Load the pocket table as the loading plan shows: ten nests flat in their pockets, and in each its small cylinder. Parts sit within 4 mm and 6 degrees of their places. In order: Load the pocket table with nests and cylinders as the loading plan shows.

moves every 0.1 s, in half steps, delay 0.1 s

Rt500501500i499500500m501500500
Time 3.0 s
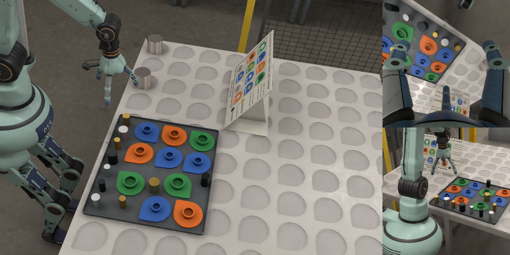C547 R448748527500600500515500599142t500418647i571541647m429541647e377635528

R502502500t500512500i490494500m510494500
R504504501500496500500
R508508502500492500500t500511499i491495499m509495499
R513512505500488500500t500507499i491495499m509495499
R519518506500484500500t500506500i490495500m510495500
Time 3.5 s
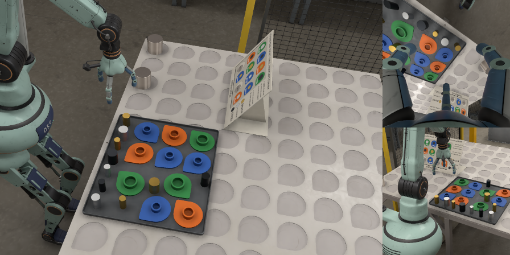C547 R450749527500600500511500599121t500431647i560534647m440534647e380636528

R525524508500480500500t500505500i490494500m510494500
R529530509500476500500t500506500i489494500m511494500
R534536512500470500500t500507500i490494500m510494500
R540540513500466498500t500508500i490494500m510494500
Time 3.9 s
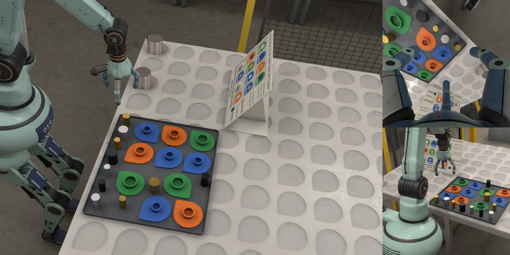C547 R455755529499600500495500600098t500439646i547528647m453528647e389639529

R544542514500464498500t500508500i490494500m510494500
R542546514500462500500t500508500i490494500m510494500
R544552514500462498500t500509500i490494500m510494500
R540556513500466498500t500510500i491495500m509495500
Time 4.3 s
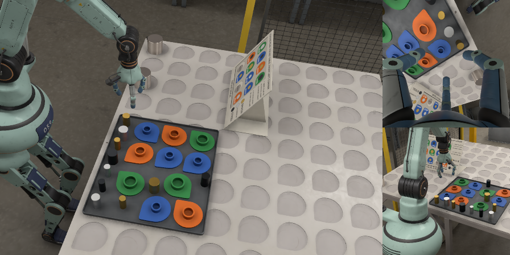C547 R464765532499600500467500594073t500448646i536521647m464521647e402645530

R536560513500468498500t500512500i496497500m504497500
R533562510500474498500t500512500i496498500m504498500
R527564508500478500500t500505500i499499500m501499500
R521566507500482500500t500507498i487493496m513493496
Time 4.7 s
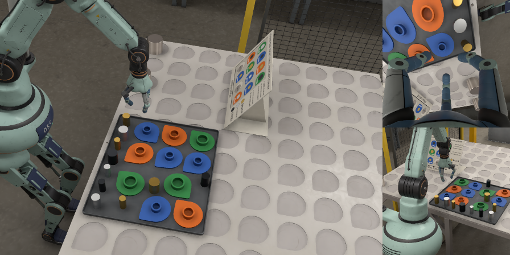C547 R472778535499600500447500585054t500462647i529517647m471517647e415653531

R517564506500486498500t500505500i499500500m501500500
R511560505500488498500t500509498i490494497m510494497
R510558502500492498500t500501501i505503502m495503502
R508552502499494498500
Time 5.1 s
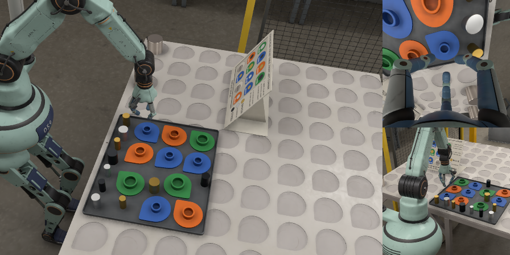C547 R476792536499600500438499578038t500470645i522513645m478513645e424662532

R504546501
R502538500500498500500
R500534500
R500528500
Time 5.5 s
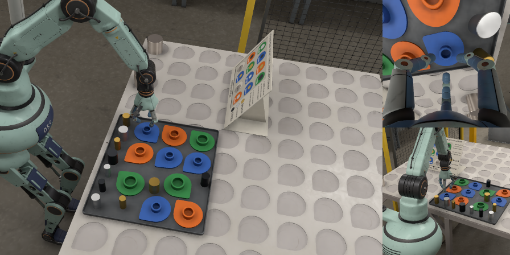C547 R477802536500600500436500577048t500467646i528516647m472516647e429667532

R500522500
R502514500
R500510500
hold
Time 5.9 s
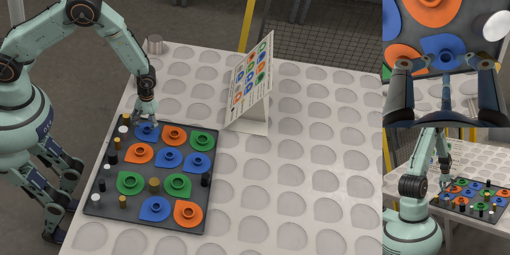C547 R477806536500600500436500577048t500467646i528516647m472516647e431670532

hold
R500502500
R500512500
R500522498
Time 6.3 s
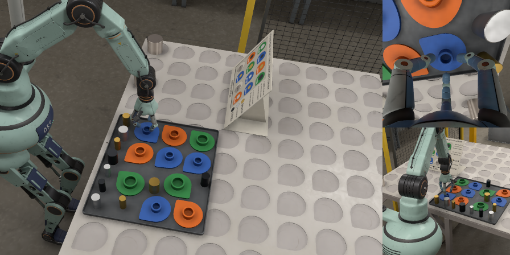C547 R476808536500600500436500577048t500467646i528516647m472516647e431670533

R502526499
R500528500t500504500i497498500m503498500
R500522500t500504499i494496498m506496498
R500514500t500504500i496497500m504497500
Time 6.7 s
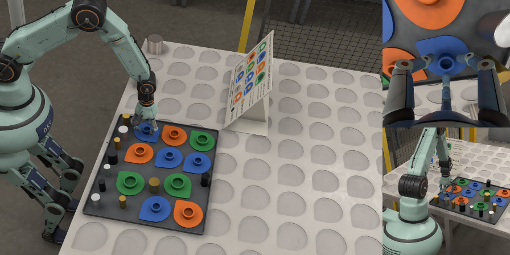C547 R477813536500600500436500577043t500470646i526515647m474515647e434674533

Rt500504500i496498500m504498500
R500502500i497498501m503498501
Rt500504500i496498500m504498500
Rt500504500i495498500m504498500
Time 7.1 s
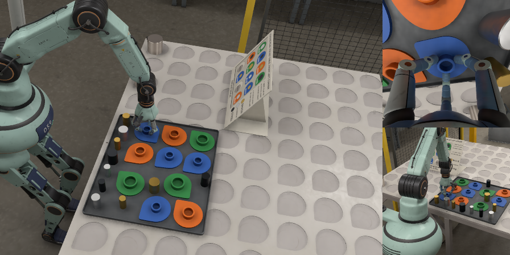C547 R477814536500600500436500577034t500475647i522513647m479512647e435675533

Rt500499500i499499499m501499499
Rt500505498i491495496m509495496
Rt500512495i484490492m516491492
R500498500t500517493i479488489m521488489
R500490500
R500482502
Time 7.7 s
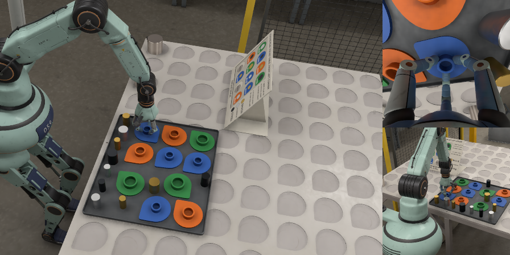C547 R477813536500600500436500577031t500475646i520511646m480511646e434674533

R500466510500504500500
R498452524500510500500
R498446551500520500500
R500448578500530500500
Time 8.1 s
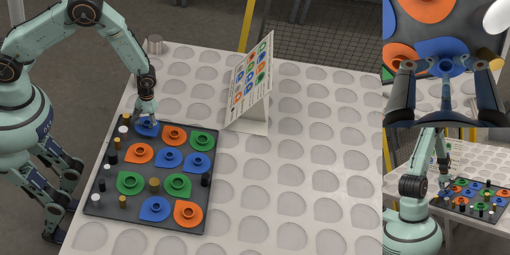C547 R476804542500600500443500582031t500475646i520511646m480511646e429668535

R501456601500538500500
R499464617500546500500
R500472623502548500500
R500478623502550500500
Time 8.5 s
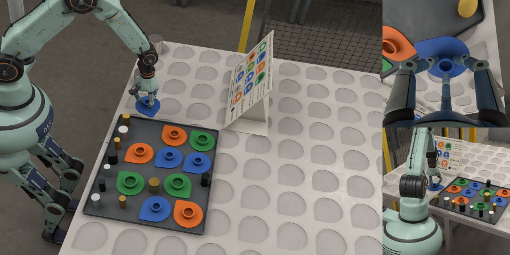C547 R476796566500600499472501596031t500475646i520511646m480511646e425665547

R499484627502552500500
R500488625502550500500
R499490627502550500500
R500490625502550500500
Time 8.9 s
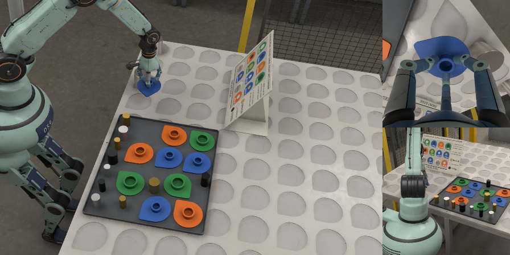C547 R476793594500600499510501600031t500475646i520511646m480511646e423669561

R500490625502550500500
R500490625502550500500
R499490627502550499500
R500496625500550498500
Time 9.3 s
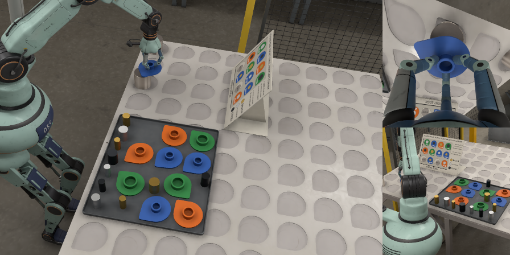C547 R475791621500600500546500589031t500475646i520511646m480511646e422677575

R501510621500548500500
R501526611502544500500
R500546586502536499500
R500562564502526499500
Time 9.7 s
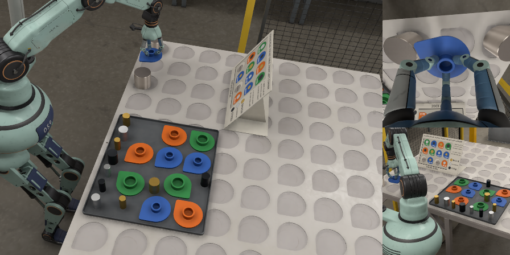C547 R475796645500600499572501569031t500475646i520511646m480511646e422693589

R502564537502514499500
R502556517502506499500
R501540506
R500524500
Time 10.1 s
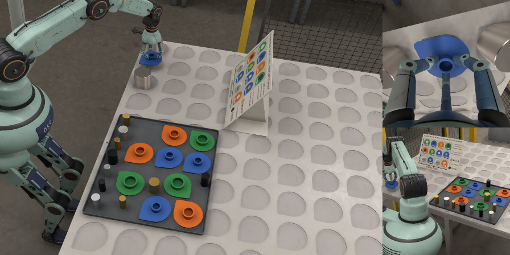C547 R475808650500600500577500564031t500475646i520511646m480511646e422705593

R500512500
hold
hold
hold
R507510497496504499500
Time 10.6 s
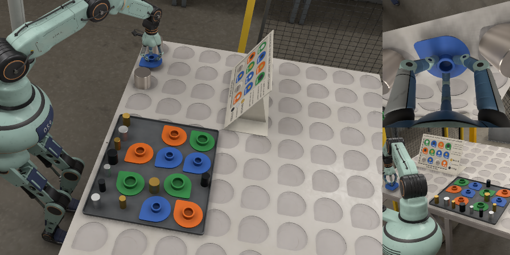C547 R475809650500600500577500564031t500475646i520511646m480511646e423706593

R511520498495506497500
R508524500495504497500
R502520500
R500516500
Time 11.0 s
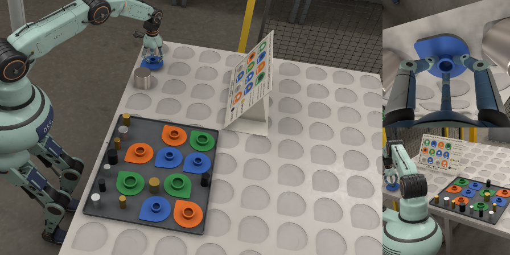C547 R476813650502600497579501562031t500475646i520511646m480511646e423711595

R500510500
R497504503502500500500
R495502505
R498502501503500503500
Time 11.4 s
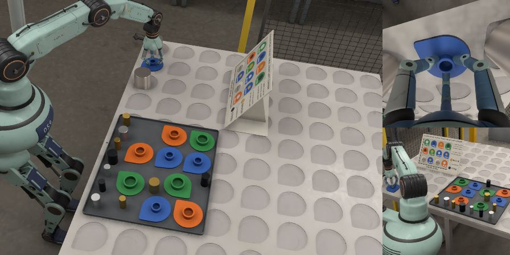C547 R476815650502600497579500562031t500475646i520511646m480511646e423712595

R500504500505500505500t500512495i485492493m515492493
R500504498t500504498i495497498m505497498
Rt500499500i501500500m499501500
Rt500497500i503501500m498502500
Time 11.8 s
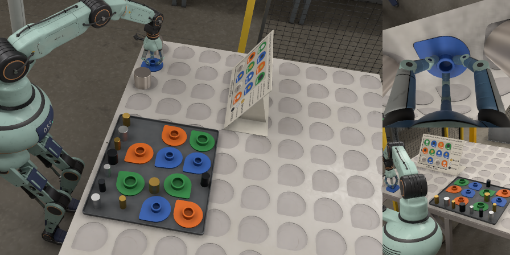C547 R476816650499600500578501562032t500475646i521512646m479511646e424712594

R500500500t500495500i504502500m496502500
Rt500493500i507504500m494504500
Rt500496500i505503500
R500498500m497502500
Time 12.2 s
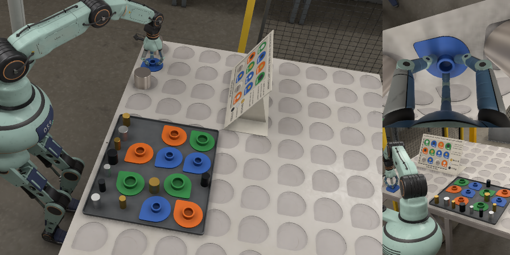C547 R476816650499600500579501562044t500469646i526514647m474514647e424712594

R500490498
R506478493
R518466477
R530460458t500499500i501501500m499501500
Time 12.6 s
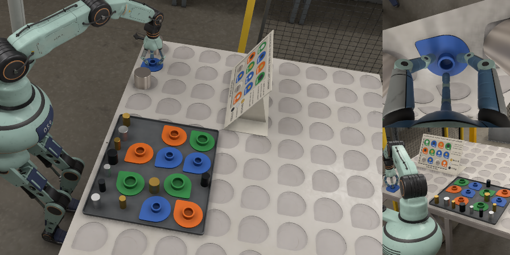C547 R477813649500600500578501562047t500468646i528515646m472516647e424709593

R547464431
R557474413
R563484398
R559492395
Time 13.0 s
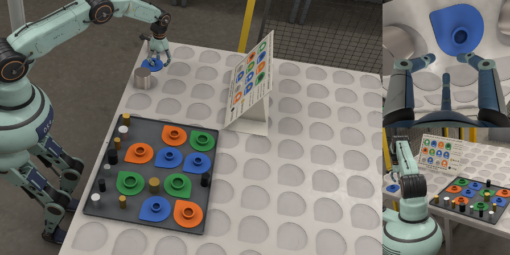C547 R488806633500600500579500562049t500467646i528516647m472516647e430701582

R554496389
R551498387
R548498384
R542498382
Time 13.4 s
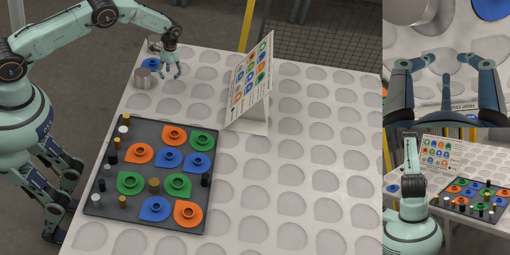C547 R500805609499600500578500562049t500467646i529516647m471516647e437697569

R535498385500498500500
R532498382
R524498380
R520496377
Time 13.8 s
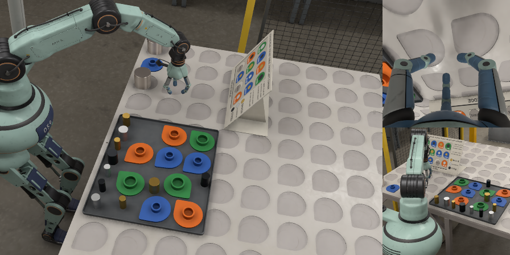C547 R508805584499600501578500563049t500467646i529516647m471516647e440693556

R514498380
R508498379
R501498379
R496498376
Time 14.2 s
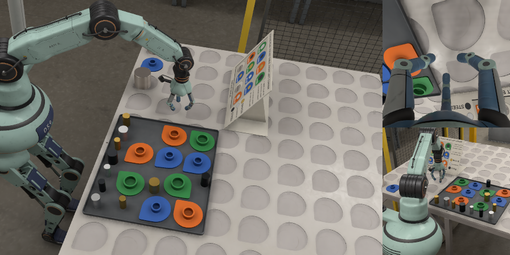C547 R511804557499600501578500563050t500467646i529516647m471516647e442690542

R489498378
R485500377498500500500
R483500381
R477502386
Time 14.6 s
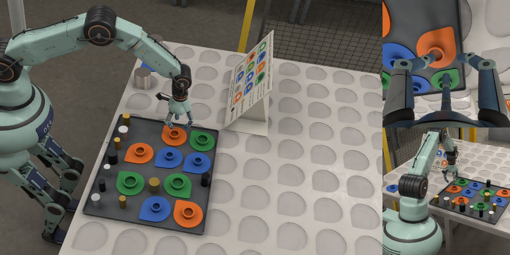C547 R509804530500600500578500563050t500467646i529516647m471516647e441686528

R477502398
R477504413
R479508430
R481510448500500500500
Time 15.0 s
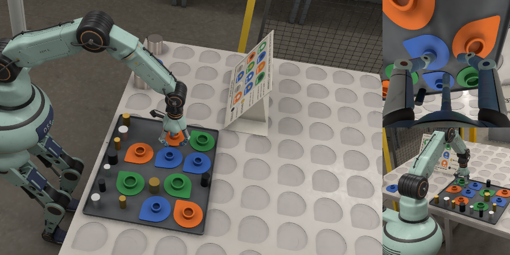C547 R504805509500600500578500563050t500467646i529516647m471516647e439684518

R488510464
R496510483
R497508493
hold
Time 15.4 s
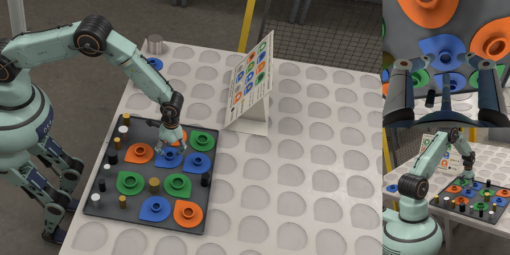C547 R502807503500600501578500563050t500467646i529516647m471516647e439685515

hold
hold
R502510500
R502520500
R502526500
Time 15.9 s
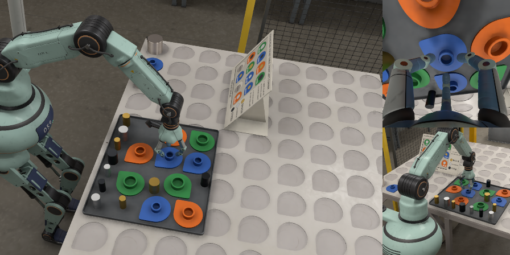C547 R502808502500600500578500563050t500467646i529516647m471516647e440687515

R502526500t500504500i497498500m503498500
R500520500t500504499i494497498m506497498
R500512500t500503500i496498500m504498500
Rt500504500i496498500m504498500
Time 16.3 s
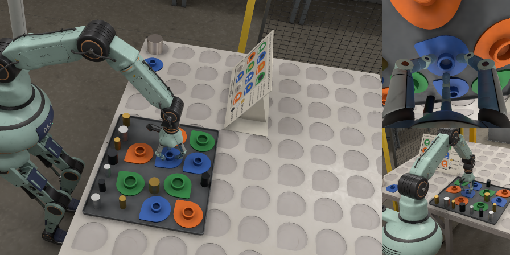C547 R502813503500600500578500563042t500470646i525514646m475515646e441690515

Rt500503501
Rt500504501i497498501m503498501
Rt500504500i496498500m504498500
Rt500502500i496498500m504498500
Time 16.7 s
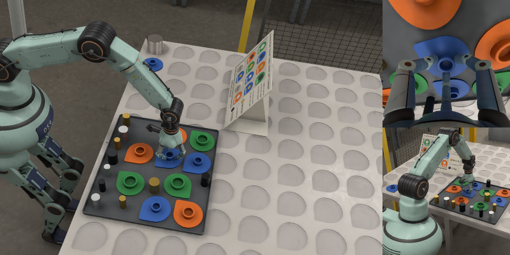C547 R502814503500600500578500563036t500474647i522513647m478513647e441690515

Rt500499500i499500500m505497500
Rt500506498i492495497m507496497
Rt500513495i485491493m514491493
Ri484491492m514492492
hold
R500492502i486492493
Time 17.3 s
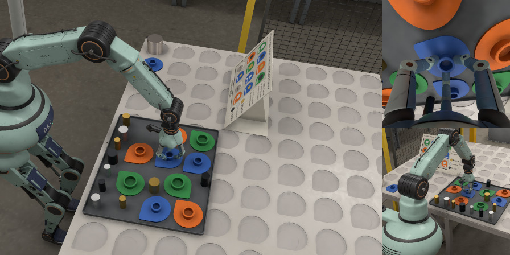C547 R502814503500600500578500563031t500475646i521512646m480511646e441690515

R499482504
R501470515t500512495
R501460529
R504456554t500513495i485491493m514492493
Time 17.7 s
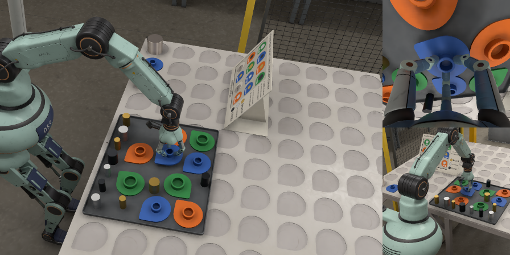C547 R502808506500600500578500563031t500476646i521512646m480511646e439685517

R504460579500502500500t500514494i483490491m516491492
R504474599t500516493i481488490m518489490
R504482614t500517493i480488489m519489490
R505492620500502500500
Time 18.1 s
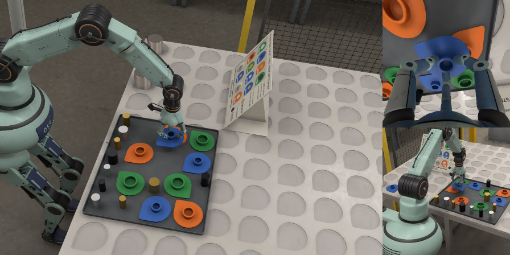C547 R502802526500600500578500562031t500476646i520512646m480511646e438680528

R504496622
R505502620502502500500
R505506620502502500500
R504508622
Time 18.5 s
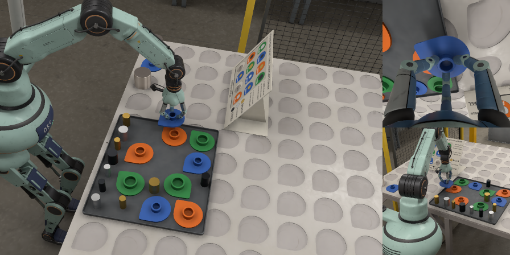C547 R503802553500600500580500561031t500476646i520512646m480511646e438682541

R504508624500502500500
R506508625
R504508622502502500500
R505510618502502500500
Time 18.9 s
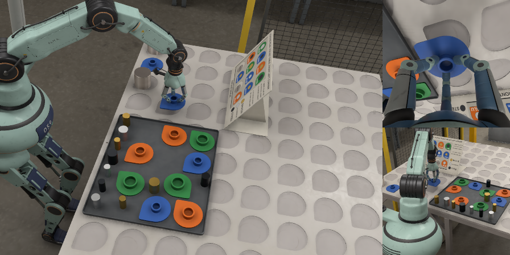C547 R504804580500600500580501559031t500476646i520512646m480511646e438689555

R504510614
R504512606500502498500
R504512589
R502514572
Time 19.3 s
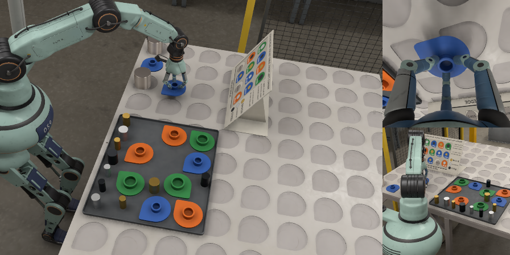C547 R504806602500600499581500558031t500476646i520512646m480511646e438699568

R502514554
R502512533
R502510519
R500506508
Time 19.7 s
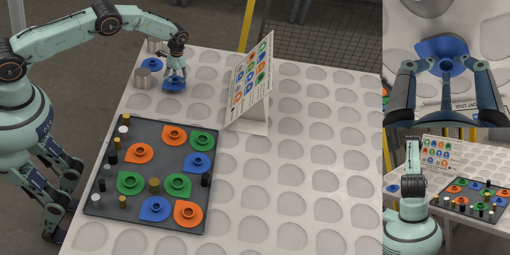C547 R505809611500600499581500558031t500476646i520512646m480512646e438706572

hold
hold
R502510499499502498500i481487489
R505522497497502497500
